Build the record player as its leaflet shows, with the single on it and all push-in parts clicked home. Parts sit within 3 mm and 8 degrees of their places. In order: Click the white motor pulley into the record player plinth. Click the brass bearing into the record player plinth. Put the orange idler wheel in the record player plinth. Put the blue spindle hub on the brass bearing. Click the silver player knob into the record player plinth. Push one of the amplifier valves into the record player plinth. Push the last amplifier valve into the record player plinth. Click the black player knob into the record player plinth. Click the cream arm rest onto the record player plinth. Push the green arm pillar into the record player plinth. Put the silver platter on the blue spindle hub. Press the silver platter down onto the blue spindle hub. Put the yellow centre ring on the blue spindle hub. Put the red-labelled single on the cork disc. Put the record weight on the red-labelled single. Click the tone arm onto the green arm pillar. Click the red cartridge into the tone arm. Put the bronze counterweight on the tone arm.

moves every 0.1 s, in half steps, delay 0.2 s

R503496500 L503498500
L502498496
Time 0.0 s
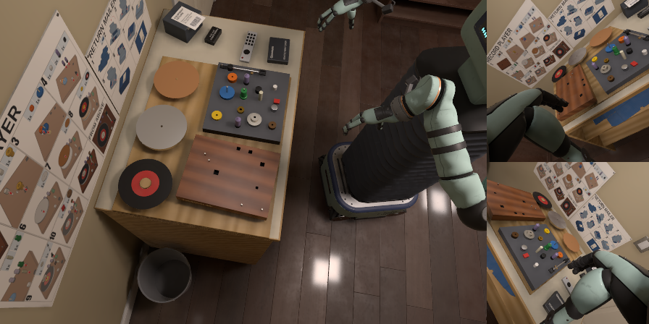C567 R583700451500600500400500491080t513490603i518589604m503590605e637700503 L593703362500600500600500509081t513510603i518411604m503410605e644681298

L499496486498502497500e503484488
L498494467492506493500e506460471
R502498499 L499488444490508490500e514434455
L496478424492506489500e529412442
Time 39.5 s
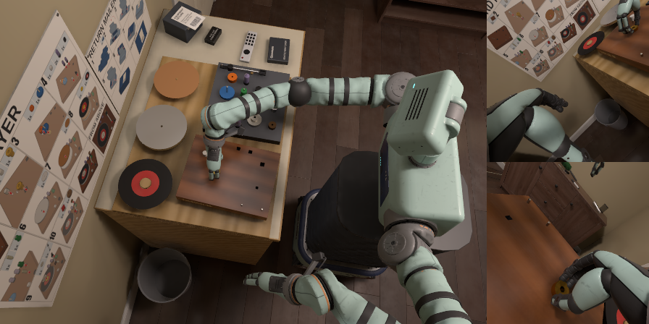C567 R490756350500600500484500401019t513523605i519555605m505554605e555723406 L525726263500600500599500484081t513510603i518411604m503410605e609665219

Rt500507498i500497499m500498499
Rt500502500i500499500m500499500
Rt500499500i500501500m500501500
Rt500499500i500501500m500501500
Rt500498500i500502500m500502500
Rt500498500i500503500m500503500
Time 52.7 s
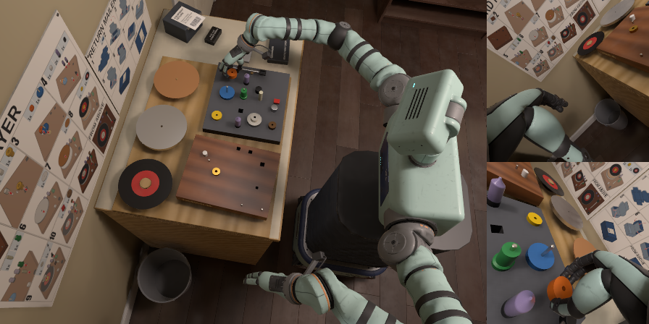C567 R502752447500600500406500465029t512518604i520560605m505560605e595722463 L525726263500600500599500484081t513510603i518411604m503410605e609665219

R491464450500504500500m500498499
R486482433498506501500
R484492417498508501500
R481496403500508500500t501507499
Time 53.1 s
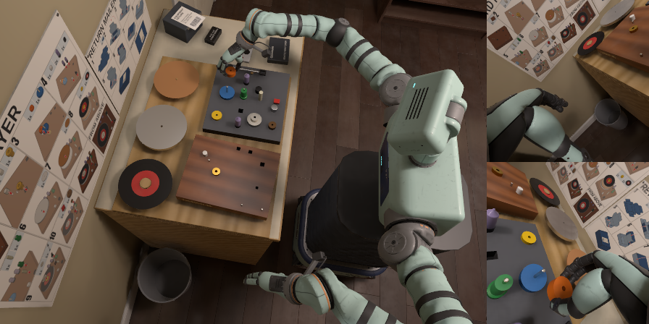C567 R500742438500600500406500467029t512518604i520560605m505560605e592717462 L525726263500600500599500484081t513510603i518411604m503410605e609665219

R479496397500508500500i499496500m500497500
R478496392500508500500
R478496392500510500500i499495499
R478496395498510501500t501507499
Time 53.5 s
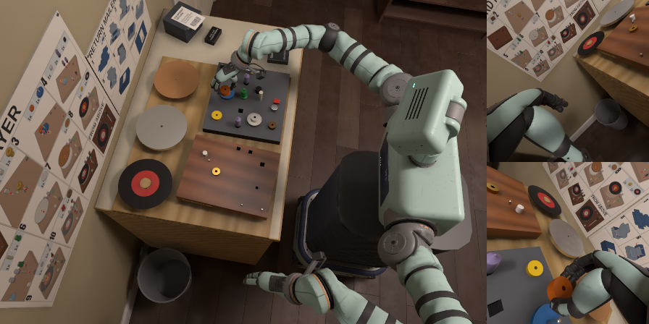C567 R496742417500600500404500473029t513518604i520561606m505560605e583717456 L525726263500600500599500484081t513510603i518411604m503410605e609665219

R480496395498508501500
R479496394498508501500
R478496395500510500500
R479496394500510500500
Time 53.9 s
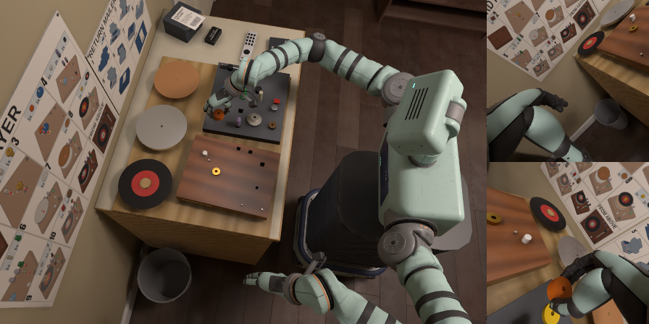C567 R490742393500600500402500480029t513518604i520560605m505560605e571716444 L525726263500600500599500484081t513510603i518411604m503410605e609665219

R482498401498508501500
R484498415498506501500
R488508432500506503500
R491524450500504503500
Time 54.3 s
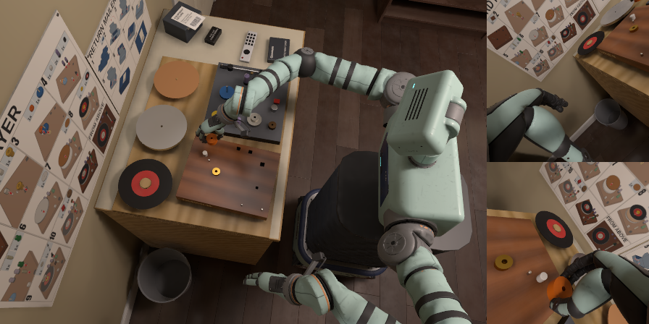C567 R486742370501600500401501487029t513518604i520560605m505560605e560715428 L525726262500600500599500484081t513510603i518411604m503410605e609665219

R495536466500502500500
R499538486
R502530496
R503514500
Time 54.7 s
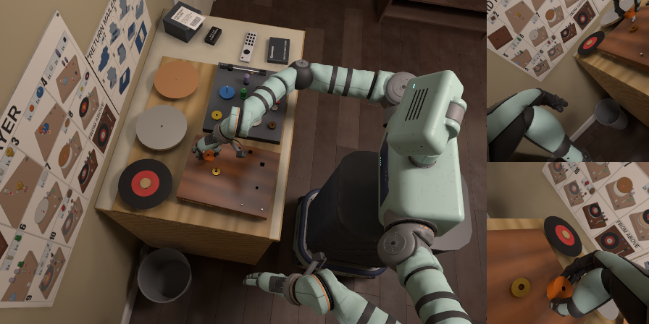C567 R483748360501600500401501490029t513518604i520560605m505560605e557716417 L525726263500600500599500484081t513510603i518411604m503410605e609665219

hold
hold
hold
hold
hold
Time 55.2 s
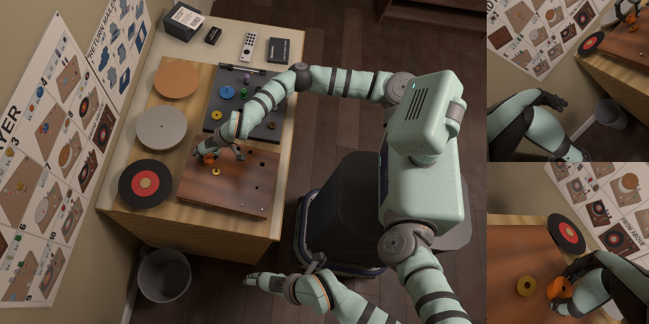C567 R483752360501600500401501490029t513518604i520560605m505560605e557719417 L525726263500600500599500484081t513510603i518411604m503410605e609665219

R504496505
hold
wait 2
R504502502
R504510502
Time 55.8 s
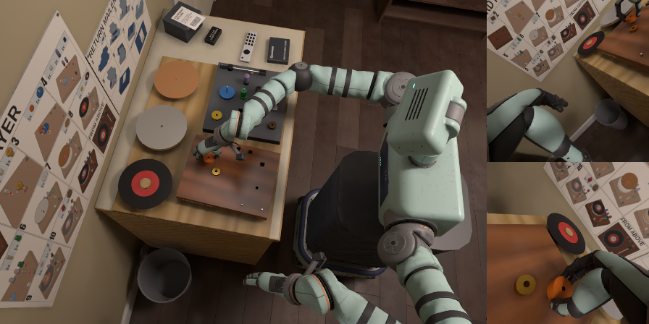C567 R483752360501600500401501490029t513518604i520560605m505560605e557719417 L525726263500600500599500484081t513510603i518411604m503410605e609665219

R502516503
R501516502
R503508500
hold
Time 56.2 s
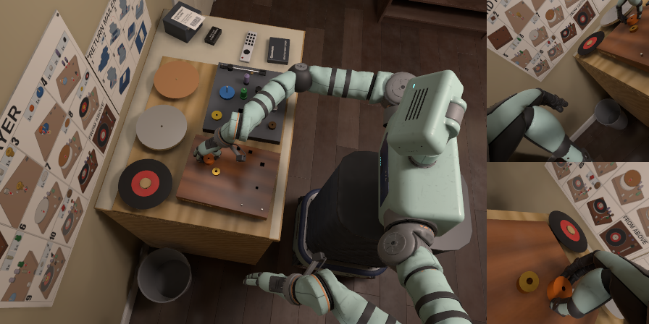C567 R483755360501600500401501490029t513518604i520560605m505560605e557720417 L525726263500600500599500484081t513510603i518411604m503410605e609665219

hold
Rt501506499i500497500m500498499
Rt500502500i500499500m500499500
Rt500499500i500501500m500501500
Rt500499500i500501500m500502500
Rt500498500i500502500m500502500
Rt500498500i500503500m500503500
Rt500494500i500506500m500506500
Rt500490500i500510500m500511500
